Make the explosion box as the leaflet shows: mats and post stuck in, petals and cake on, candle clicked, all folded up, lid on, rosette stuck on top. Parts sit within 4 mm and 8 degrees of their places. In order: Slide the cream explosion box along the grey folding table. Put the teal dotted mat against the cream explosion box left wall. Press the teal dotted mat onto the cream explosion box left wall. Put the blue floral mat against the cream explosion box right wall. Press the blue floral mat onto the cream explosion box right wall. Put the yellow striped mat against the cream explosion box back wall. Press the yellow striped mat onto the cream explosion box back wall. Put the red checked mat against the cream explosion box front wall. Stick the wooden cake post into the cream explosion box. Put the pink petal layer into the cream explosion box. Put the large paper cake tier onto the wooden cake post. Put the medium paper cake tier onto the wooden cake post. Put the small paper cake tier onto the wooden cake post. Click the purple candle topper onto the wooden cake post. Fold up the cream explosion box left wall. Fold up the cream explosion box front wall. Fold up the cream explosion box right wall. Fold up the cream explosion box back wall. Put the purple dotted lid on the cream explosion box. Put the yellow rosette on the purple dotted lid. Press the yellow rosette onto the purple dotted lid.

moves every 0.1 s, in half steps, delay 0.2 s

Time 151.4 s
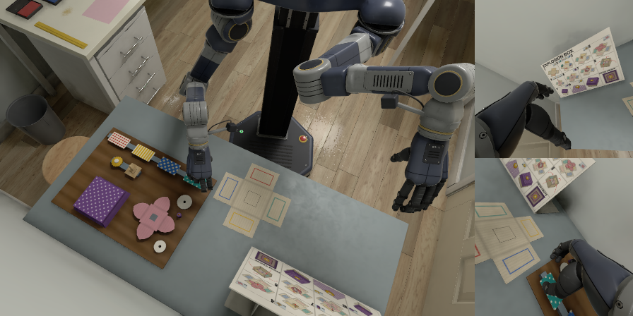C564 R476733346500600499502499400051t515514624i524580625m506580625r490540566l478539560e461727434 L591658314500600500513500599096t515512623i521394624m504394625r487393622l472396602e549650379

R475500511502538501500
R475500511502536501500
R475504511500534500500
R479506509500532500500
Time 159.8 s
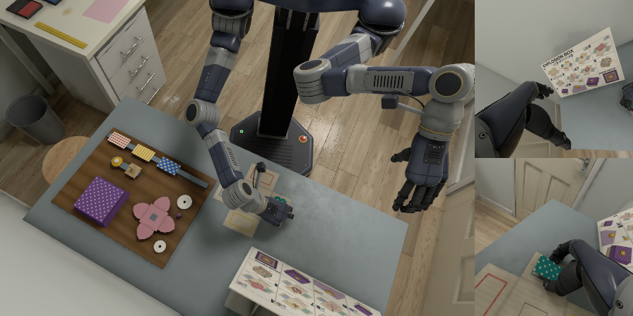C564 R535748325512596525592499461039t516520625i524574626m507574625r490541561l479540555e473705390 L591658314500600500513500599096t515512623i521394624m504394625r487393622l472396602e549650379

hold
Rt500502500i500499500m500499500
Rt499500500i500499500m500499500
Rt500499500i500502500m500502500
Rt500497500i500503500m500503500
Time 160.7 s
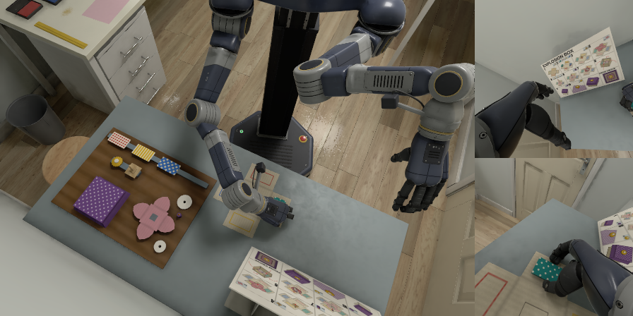C564 R535749325512596525592499461045t515516625i524577626m507575625r490541561l479540555e473706390 L591658314500600500513500599096t515512623i521394624m504394625r487393622l472396602e549650379

Rm500503501
hold
R500496503499500502500m500503501
R499490504496500502500
R495488506492500504500m499500500
R489492509488500505500t500501500m500498500r500500502l500500502
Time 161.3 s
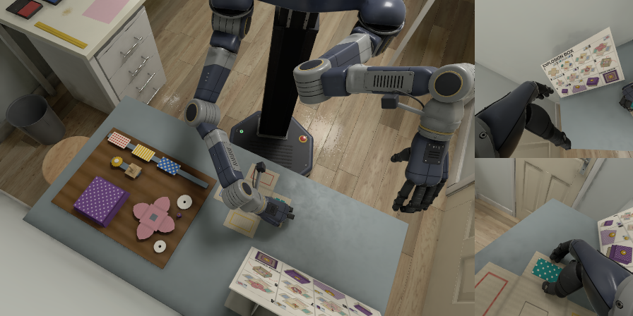C564 R535748325512596524592499461050t515514625i524578626m507580626r490541561l479540555e473706390 L591658314500600500513500599096t515512623i521394624m504394625r487393622l472396602e549650379

R485498511485500506500
R484500513484500507500r500499503
R484500513484500507500r500500502l500500502
R485500511484500507500r500500502e478508520
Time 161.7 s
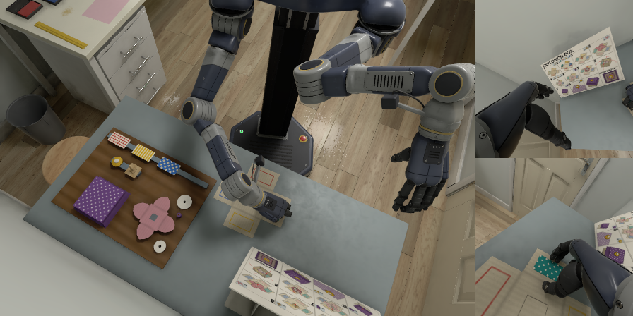C564 R533747326508599515592498461048t515515625i524578626m507578626r490541563l478540557e470708393 L591658314500600500513500599096t515512623i521394624m504394625r487393622l472396602e549650379

R488500511485500506500m499500499
R489502509486500507500
R491508508490500505500l501499501
R496512505r500500501
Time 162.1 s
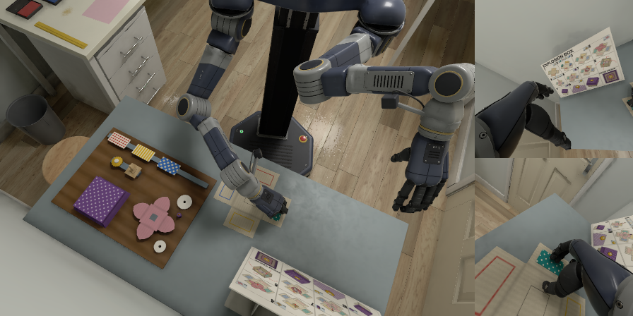C564 R529748328503600503592498461048t515515625i524578626m506578625r490540565l478540559e465711399 L591658314500600500513500599096t515512623i521394624m504394625r487393622l472396602e549650379

R500510503
hold
Rt500501499
hold
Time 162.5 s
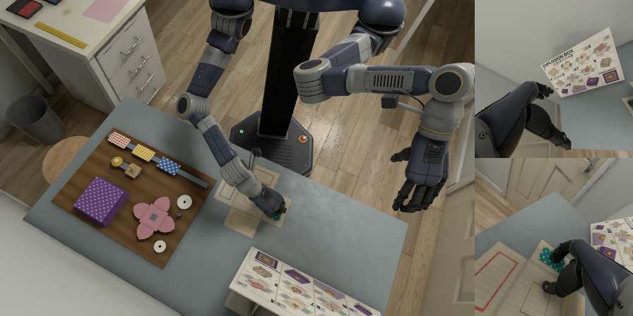C564 R528749328502600499592498461048t515515625i524578626m506578625r490540566l479539560e464713401 L591658314500600500513500599096t515512623i521394624m504394625r487393622l472396602e549650379

hold
R497492503502502501500t500498500i500502500m500502500
R490478505500504503500i500503499
R474466512499516502500i500502499
R454466521500526500500i500501500
R440472528500532500500
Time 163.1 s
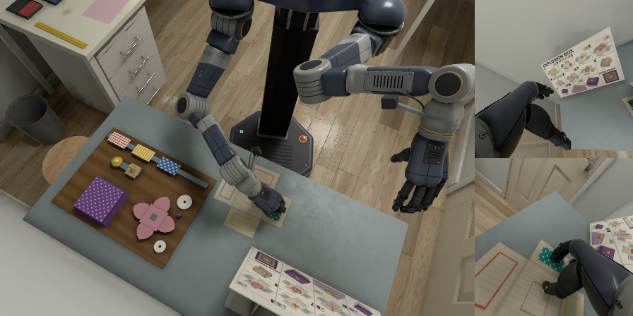C564 R527747328501600500591499459050t515515624i524579625m506579625r490540566l479539560e463712401 L591658314500600500513500599096t515512623i521394624m504394625r487393622l472396602e549650379

R436476527500534500500
R436480527500534500500i500499500
R436484527502536501500e483516548
R436486527502536501500e486514548
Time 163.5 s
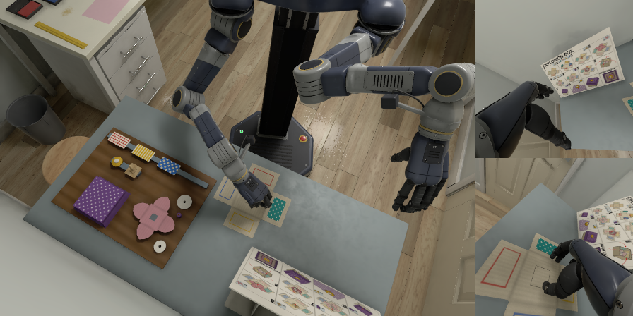C564 R515741333501600499580498439051t515514624i524580625m506580625r490540566l479539560e458717411 L591658314500600500513500599096t515512623i521394624m504394625r487393622l472396602e549650379

R437486528500534500500
R437486528500534500500
R436488527502534501500
R436490527502534501500
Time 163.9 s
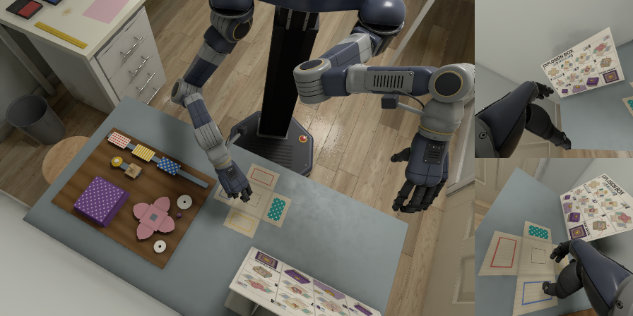C564 R501738339501600499560498420051t515514624i524580625m506580625r490540566l479539560e456721423 L591658314500600500513500599096t515512623i521394624m504394625r487393622l472396602e549650379

R436490527502536501500
R436490527502536501500
R437490528502534501500e504508532
R437492528500534500500e504508529
